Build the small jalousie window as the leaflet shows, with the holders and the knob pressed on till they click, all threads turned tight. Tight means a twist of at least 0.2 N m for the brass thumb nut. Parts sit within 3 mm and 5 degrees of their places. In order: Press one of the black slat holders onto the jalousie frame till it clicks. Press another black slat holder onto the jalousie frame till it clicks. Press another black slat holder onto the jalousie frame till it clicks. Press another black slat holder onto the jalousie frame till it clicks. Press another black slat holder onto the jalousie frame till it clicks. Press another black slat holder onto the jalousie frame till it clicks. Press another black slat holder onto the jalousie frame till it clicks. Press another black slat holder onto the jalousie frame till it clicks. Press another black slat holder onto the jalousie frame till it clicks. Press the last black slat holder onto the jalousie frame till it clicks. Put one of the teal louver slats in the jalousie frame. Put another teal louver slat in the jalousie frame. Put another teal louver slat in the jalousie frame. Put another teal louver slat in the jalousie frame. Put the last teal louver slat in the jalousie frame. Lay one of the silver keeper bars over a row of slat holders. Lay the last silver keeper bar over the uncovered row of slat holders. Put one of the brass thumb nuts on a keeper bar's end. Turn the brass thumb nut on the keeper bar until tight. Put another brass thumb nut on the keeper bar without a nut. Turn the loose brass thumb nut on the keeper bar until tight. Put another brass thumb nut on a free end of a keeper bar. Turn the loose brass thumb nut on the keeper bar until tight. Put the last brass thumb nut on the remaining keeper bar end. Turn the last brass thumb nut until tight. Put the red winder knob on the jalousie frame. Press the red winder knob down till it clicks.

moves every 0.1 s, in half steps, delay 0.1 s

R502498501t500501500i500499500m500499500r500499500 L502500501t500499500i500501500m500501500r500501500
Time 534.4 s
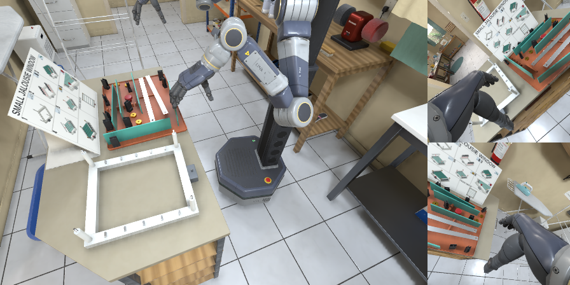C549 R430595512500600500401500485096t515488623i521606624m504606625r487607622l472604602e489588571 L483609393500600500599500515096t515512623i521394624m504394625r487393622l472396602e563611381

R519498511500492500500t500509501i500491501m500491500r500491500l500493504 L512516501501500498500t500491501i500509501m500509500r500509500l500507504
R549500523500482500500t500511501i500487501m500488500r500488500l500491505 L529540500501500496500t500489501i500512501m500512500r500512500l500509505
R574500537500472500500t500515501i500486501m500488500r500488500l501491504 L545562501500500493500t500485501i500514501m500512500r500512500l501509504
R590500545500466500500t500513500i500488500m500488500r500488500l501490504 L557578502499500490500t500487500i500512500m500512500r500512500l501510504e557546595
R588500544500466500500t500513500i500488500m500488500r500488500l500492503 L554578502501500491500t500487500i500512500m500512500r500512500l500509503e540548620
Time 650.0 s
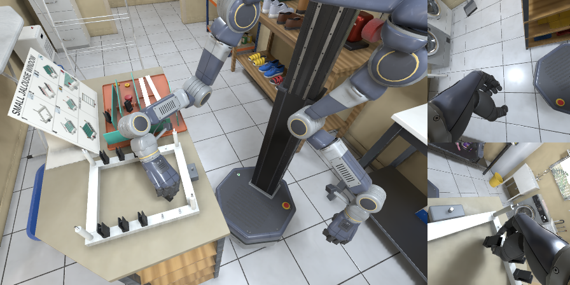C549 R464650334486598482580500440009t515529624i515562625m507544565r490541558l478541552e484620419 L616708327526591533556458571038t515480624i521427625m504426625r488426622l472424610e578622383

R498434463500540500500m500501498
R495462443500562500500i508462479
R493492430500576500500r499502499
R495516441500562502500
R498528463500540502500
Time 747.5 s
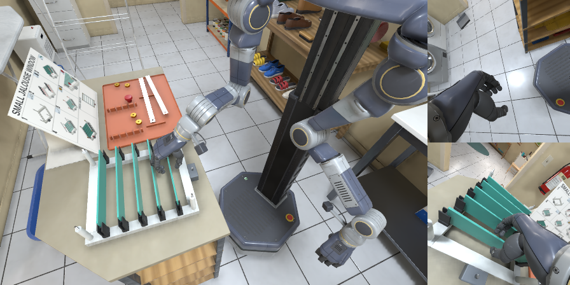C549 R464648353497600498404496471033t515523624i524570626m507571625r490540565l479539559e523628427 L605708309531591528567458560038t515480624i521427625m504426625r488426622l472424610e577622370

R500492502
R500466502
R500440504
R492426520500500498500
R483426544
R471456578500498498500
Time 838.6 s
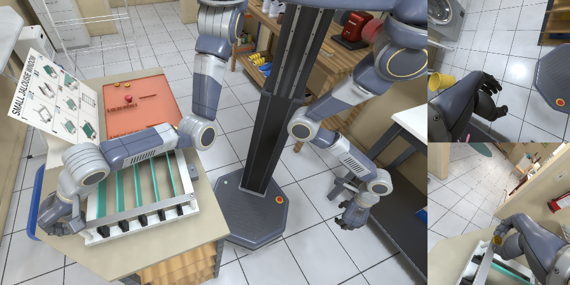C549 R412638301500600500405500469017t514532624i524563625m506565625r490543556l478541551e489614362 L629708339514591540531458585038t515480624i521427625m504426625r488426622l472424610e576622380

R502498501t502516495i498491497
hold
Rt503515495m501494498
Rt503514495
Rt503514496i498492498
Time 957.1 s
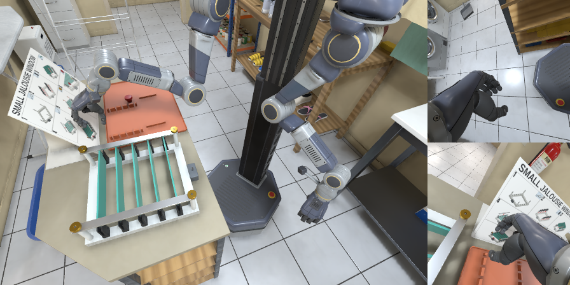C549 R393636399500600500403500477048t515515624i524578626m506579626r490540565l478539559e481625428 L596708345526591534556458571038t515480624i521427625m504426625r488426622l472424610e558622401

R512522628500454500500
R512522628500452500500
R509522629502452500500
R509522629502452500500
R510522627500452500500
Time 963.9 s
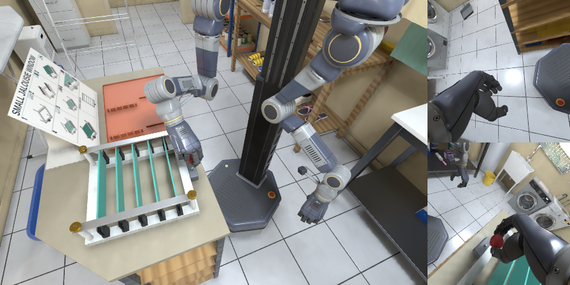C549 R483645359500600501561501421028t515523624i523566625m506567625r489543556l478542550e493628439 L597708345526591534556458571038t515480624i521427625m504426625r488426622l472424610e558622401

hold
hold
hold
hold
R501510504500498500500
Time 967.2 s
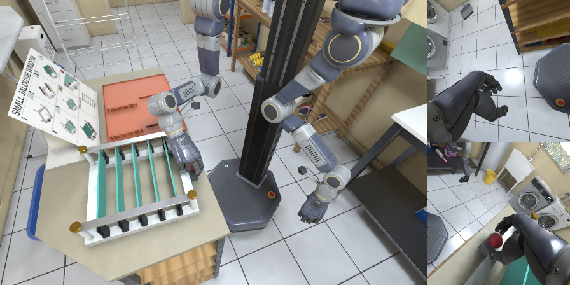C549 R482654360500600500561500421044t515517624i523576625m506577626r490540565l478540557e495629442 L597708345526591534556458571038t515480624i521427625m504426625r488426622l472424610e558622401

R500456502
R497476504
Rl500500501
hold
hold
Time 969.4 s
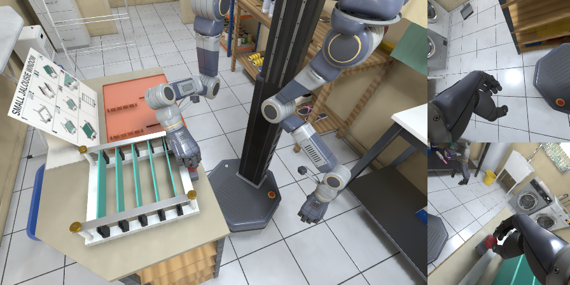C549 R481648360500600500561500421012t515532624i524560626m506559625r490540566l478540559e493628440 L597708345526591534556458571038t515480624i521427625m504426625r488426622l472424610e558622401

Rt500508498i500497499m500497499r500500499
Rt499498501i501502500m500503501r500500501
hold
hold
R502502502
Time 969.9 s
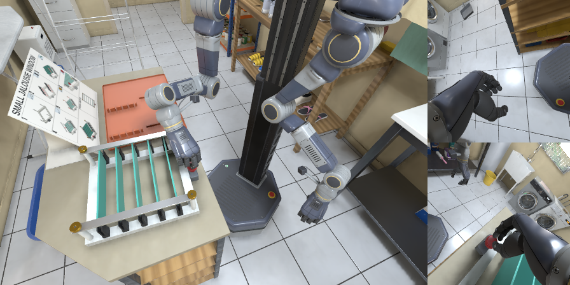C549 R481648360500600500561500421009t515535624i524558625m506559625r490540566l478540559e493628440 L597708345526591534556458571038t515480624i521427625m504426625r488426622l472424610e558622401

R502506502
R502512502r500500499
R502514502
R500520502
R500526500
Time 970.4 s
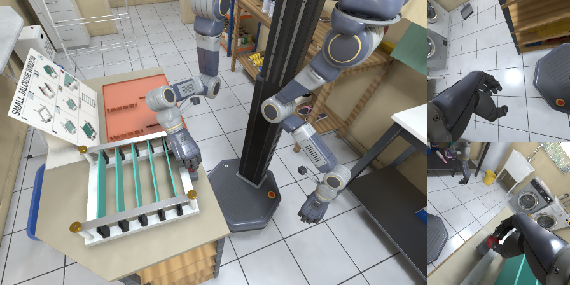C549 R482651360500600500561500421010t515534624i524559625m506560625r490540566l478540559e494628441 L597708345526591534556458571038t515480624i521427625m504426625r488426622l472424610e558622401

R500528502i500501501
R499534504t500502500i500502501
R497536504t501502500i500503502
R497534504504500499500
Rt501504499i500505502
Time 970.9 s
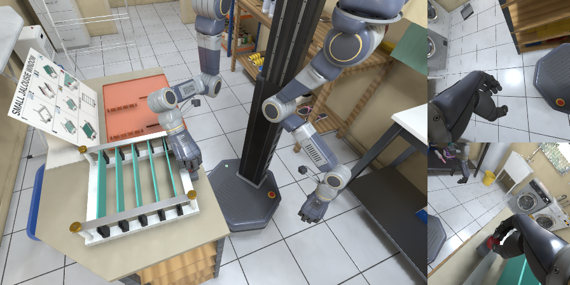C549 R482651359500600498561498421010t514532625i523556624m506558624r490540566l478540559e494628442 L597708346526591533556458571038t515480624i521427625m504426625r488426622l472424610e558622401

Ri500506502m501503501
Rt502505499i501507502m501503502
R495524505t502496499i500517502m501513502
R495506503t502488499i501527501m501522501
R498492502t502484499i500529501m500524501
R500480500t500488500i500523500m500521500
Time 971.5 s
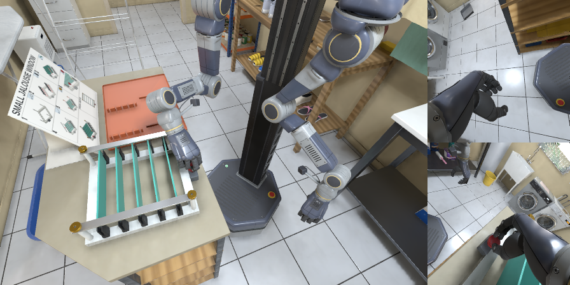C549 R481651360501600500561499421031t516526624i524573625m507571625r490540566l478540559e494629441 L597708345526591534556458571038t515480624i521427625m504426625r488426622l472424610e558623401

R506458501t499496501i500499500m499502500
R514436502t499500501i500491500m500494500
R533418499i500490500m500491500
R558406495t500501500
R566412493i500498500
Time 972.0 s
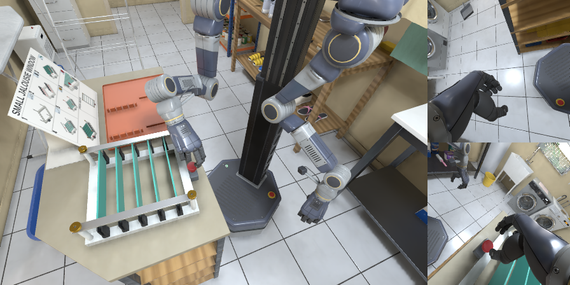C549 R486636359500600500561500421042t515519625i523576625m507576625r490540566l478540559e490628434 L597708345526591534556458571038t515480624i521427625m504426625r488426622l472424610e558622401

R556430495e493490456
R535454498
R516480501
hold
hold
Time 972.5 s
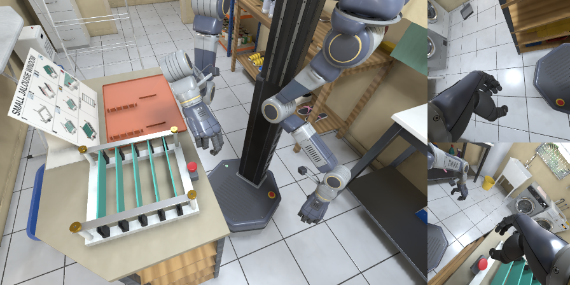C549 R497622358500600500561500421041t515519624i523575625m507575625r490540566l478540559e489626427 L597708345526591534556458571038t515480624i521427625m504426625r488426622l472424610e558622401

hold
hold
hold
hold
hold
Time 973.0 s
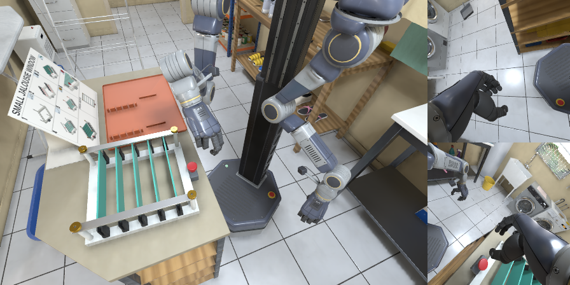C549 R497622358500600500561500421041t515519624i523575625m507575625r490540566l478540559e489626428 L597708345526591534556458571038t515480624i521427625m504426625r488426622l472424610e558622401

hold
hold
hold
hold
hold
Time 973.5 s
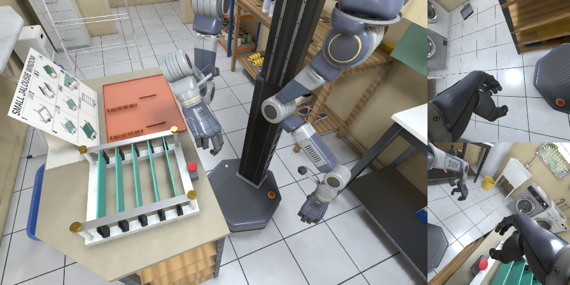C549 R497622358501600500561500421041t515519624i523575625m507575625r490540566l478540559e489626428 L597708345526591534556458571038t515480624i521427625m504426625r488426622l472424610e558622401

done
